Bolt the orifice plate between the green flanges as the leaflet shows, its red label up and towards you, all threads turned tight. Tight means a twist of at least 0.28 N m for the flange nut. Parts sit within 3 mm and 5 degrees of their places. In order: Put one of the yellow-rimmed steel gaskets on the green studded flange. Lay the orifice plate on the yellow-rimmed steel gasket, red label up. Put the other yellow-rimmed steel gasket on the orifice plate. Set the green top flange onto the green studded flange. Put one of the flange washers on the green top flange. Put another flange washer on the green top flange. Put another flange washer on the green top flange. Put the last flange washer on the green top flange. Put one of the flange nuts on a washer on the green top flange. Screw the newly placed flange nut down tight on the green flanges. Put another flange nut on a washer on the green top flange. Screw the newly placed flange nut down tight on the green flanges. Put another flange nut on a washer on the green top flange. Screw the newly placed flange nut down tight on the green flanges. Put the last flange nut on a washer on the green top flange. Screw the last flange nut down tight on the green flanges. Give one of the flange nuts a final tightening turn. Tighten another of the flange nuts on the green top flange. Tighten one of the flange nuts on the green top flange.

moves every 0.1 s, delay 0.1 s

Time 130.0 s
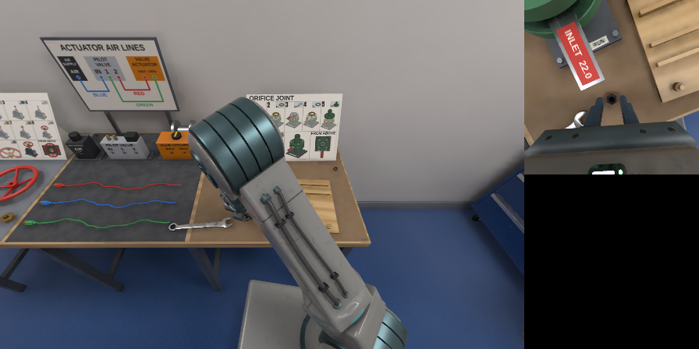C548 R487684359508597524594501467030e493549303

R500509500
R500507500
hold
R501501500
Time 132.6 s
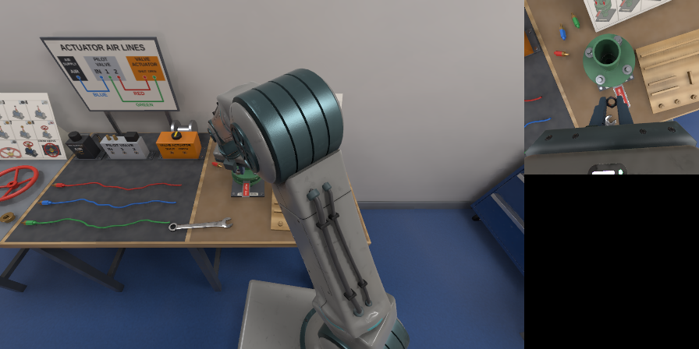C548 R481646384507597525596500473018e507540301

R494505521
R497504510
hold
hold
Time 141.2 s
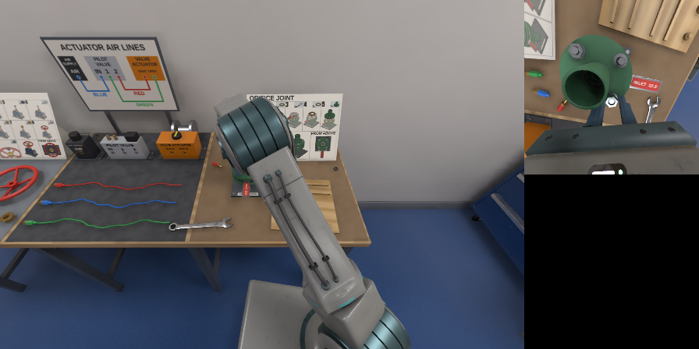C548 R479658393500600500536500407026e498557318

R501500500501442500500
R500500499500442500500
R500499500500450500474
R500499500500489500500
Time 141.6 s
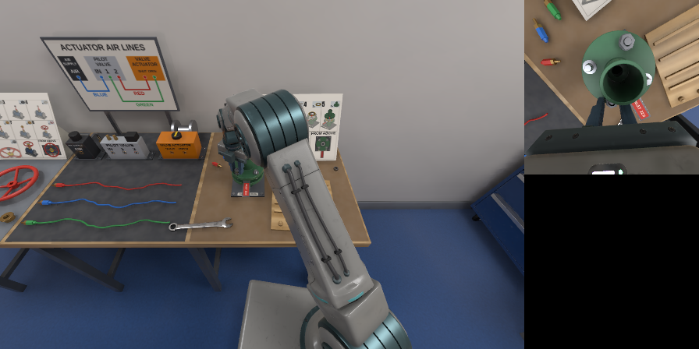C548 R479659393500600500593500463024e505555321

R500499500500531500500
R500500500500553500500
R500500500500558500500
R500500500499558500500
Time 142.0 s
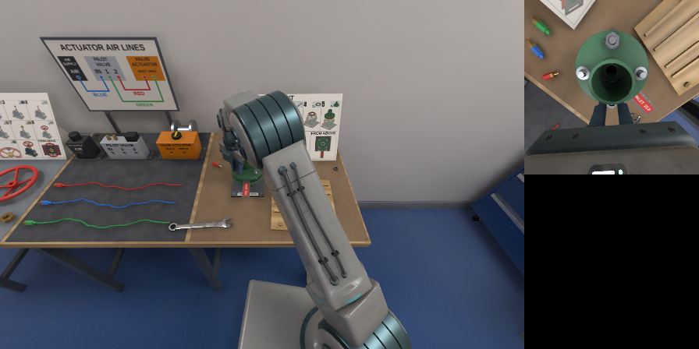C548 R479659393500600500570500429019e503555320

R500500500500550501507e484505493
R500500500500511500500
R500500500500469500500
R501500501500447500500
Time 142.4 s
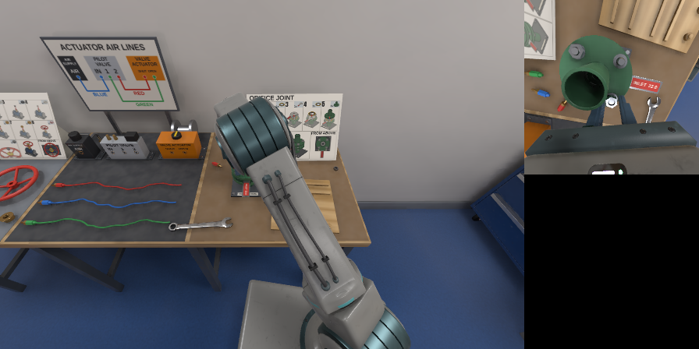C548 R479658393500600500537500407026e498556318

R501499500501442500500
R500499500501442500500
R500499500500450500475
R501500500500489500500
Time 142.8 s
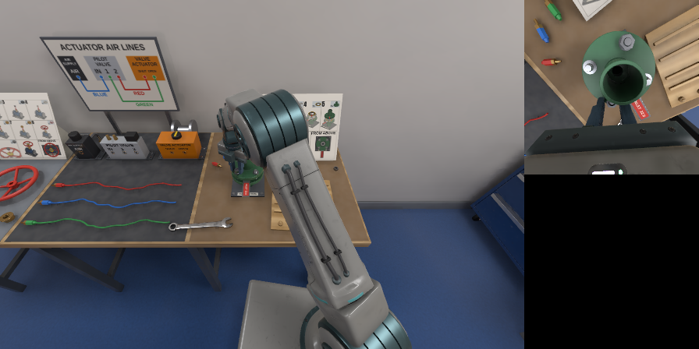C548 R479658393500600501593500463026e505555321

R500500500500531500500
R499501500499553500500
R499501500499558500500
R499501500500558500500
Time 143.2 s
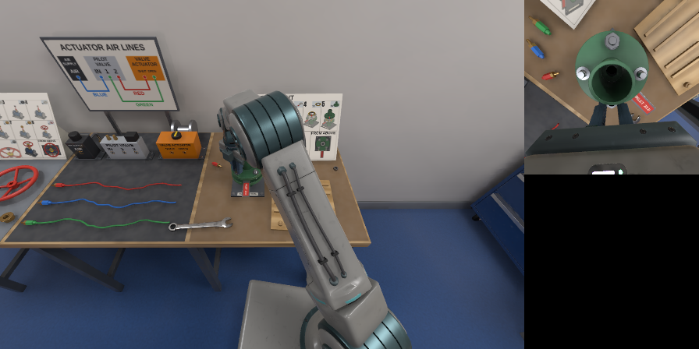C548 R479658393500600500570500429018e503555320

R499501500500550500510
R499501500500512500508
R500500500500470500500
R501499500501447500500
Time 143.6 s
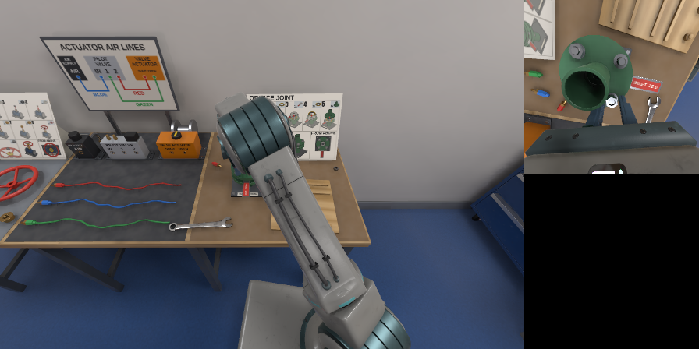C548 R478659393500600500537500407026e499556318

R501499500501442500500
R500500500500442500500
R500500500500450500474
R500500500500489500500
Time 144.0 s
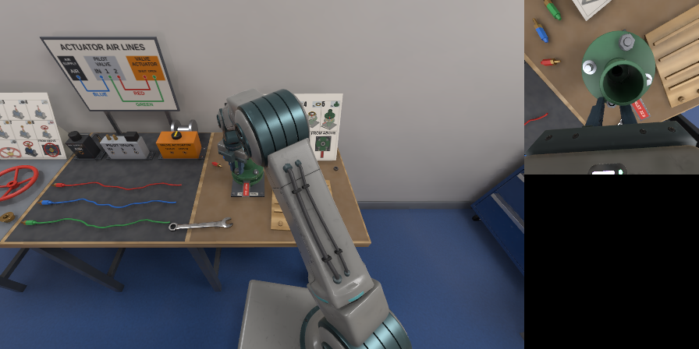C548 R479658393500600500593500463020e505555321

R500500500500531500500
R500500500500553500500e482503492
R499500500500558500500
R499500500500558500500
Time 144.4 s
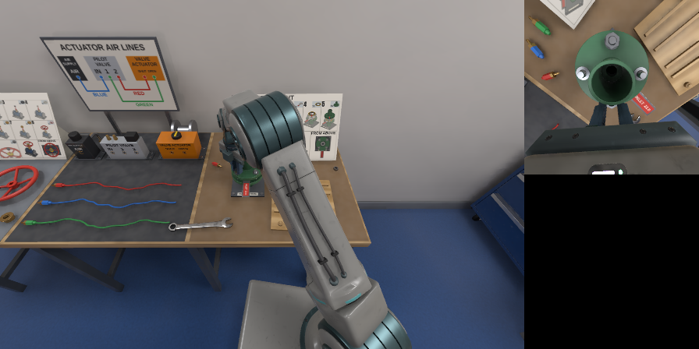C548 R479659393500600500570500429018e503555320

R499500500500550501510
R499500500500511501508
R499500500500469500500
R499500500500446500500
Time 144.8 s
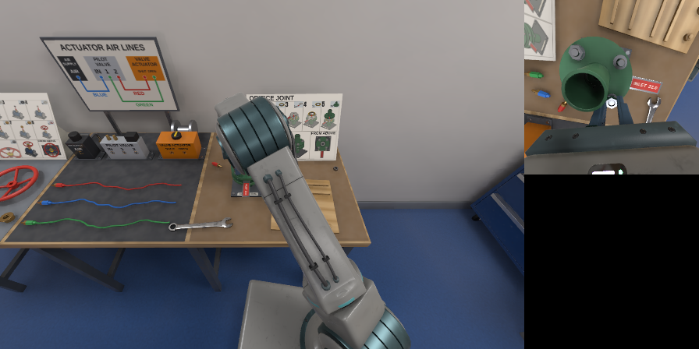C548 R479659393500600500536500407018e498556318

R500500500500442500500
R500500500501441500500
R501499501501449500474
R500499500500488500500
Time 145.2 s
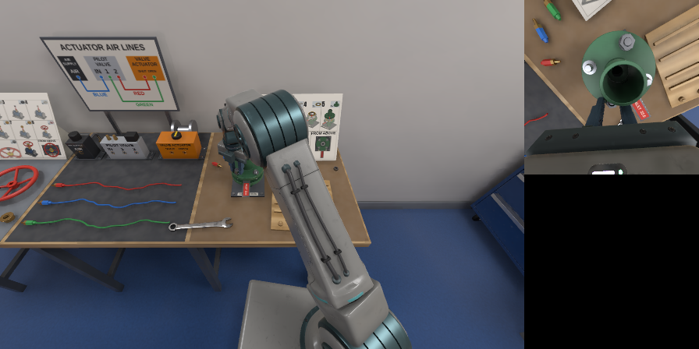C548 R479659393500600501593500463021e505555321

R500499500499531500500
R500499500500554500500
R500499500500559500500
R500500500500558500500
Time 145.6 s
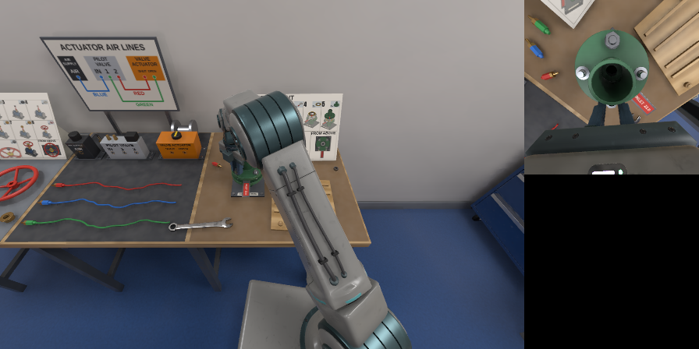C548 R479659393500600500570500429021e503555320

R500500500500550500510
R500499500500511500505
R500500500500469500500
R501500501500447500500e512497506
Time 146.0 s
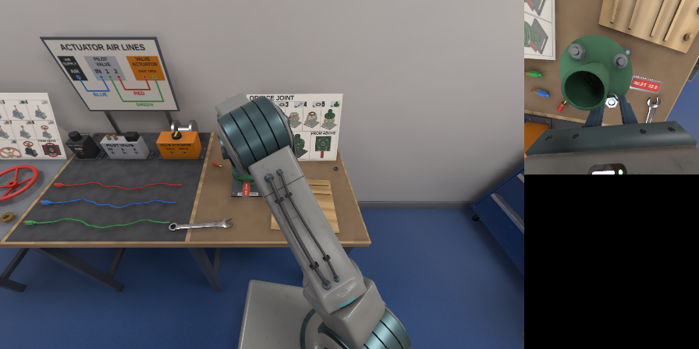C548 R479659393500600500537500407026e499556318

R500500500501442500500
R500500500501442500500
R501499500500446500500
R501499500500466500500
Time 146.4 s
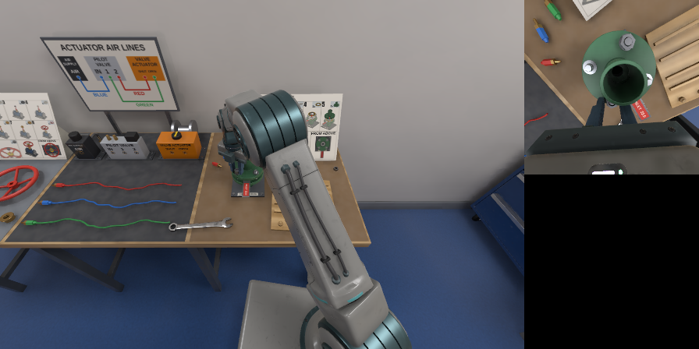C548 R479659393500600501593500464026e504555321

R500500500500487500500
R499500499
R500500500
R500500500500504500474
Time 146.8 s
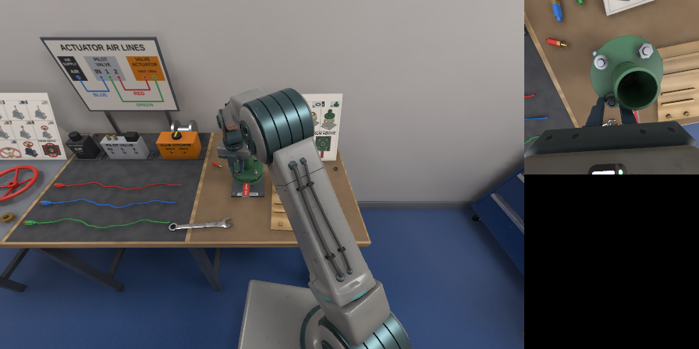C548 R478659393500600500599500484026e507555322

R500500500500523500500
R500500500499544501500
R500500500499556500500
R500500500500558500500
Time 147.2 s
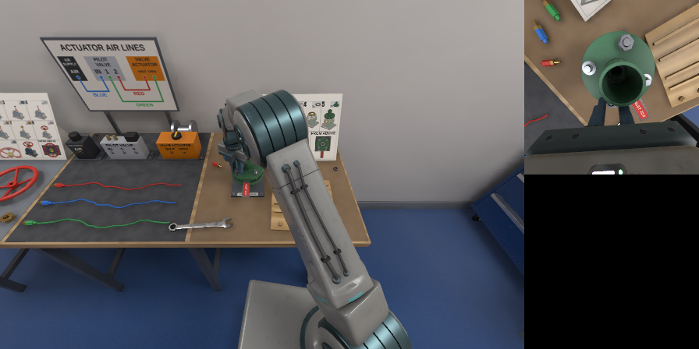C548 R479659393500600500583500445021e505555321

R499500500500558500500
R499500500500550500510
R499500500500511500505
R499500500500469500500
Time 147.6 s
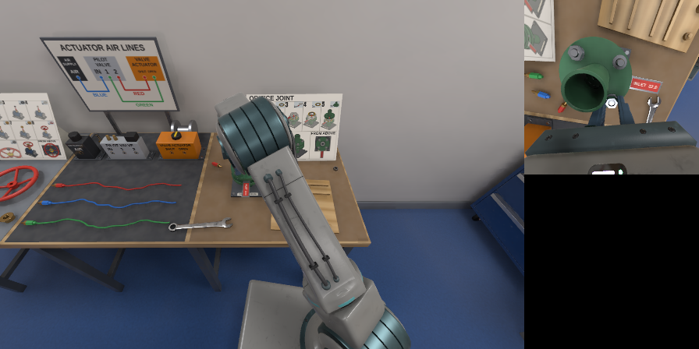C548 R479659393500600500525500403021e498557318

R499500500501446500500
R499500500501441500500
R501500500500441500500
R501499500500450500474
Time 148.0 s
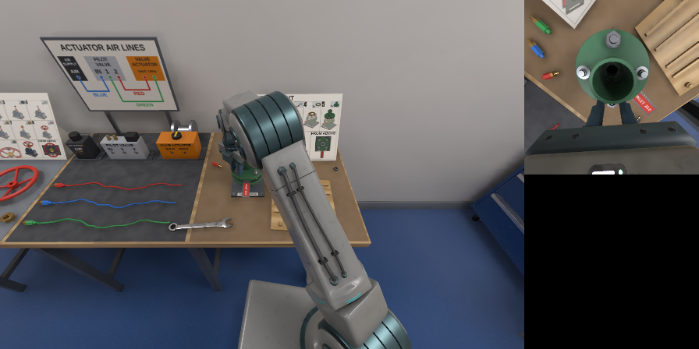C548 R478659393500600501584500446026e503555320

R501499500500489500500e501500500
R499500500500531500500
R499500500500553500500
R499500500499558501500
